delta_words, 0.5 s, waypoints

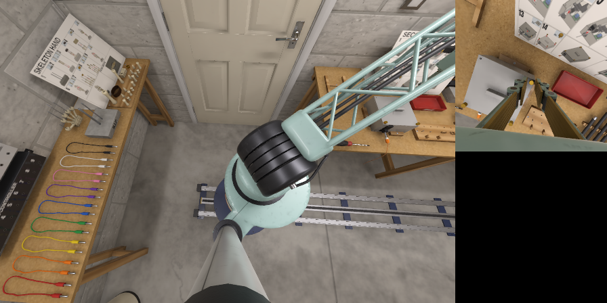R 977 696 596, 0 100 0, 97 0 25, 23. Base. Head -45 69. Camera 1627, 0 93 36, 100 0 0

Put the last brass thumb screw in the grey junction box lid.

R left 93 up 28 away 14 cw 1 open 66 B500500500
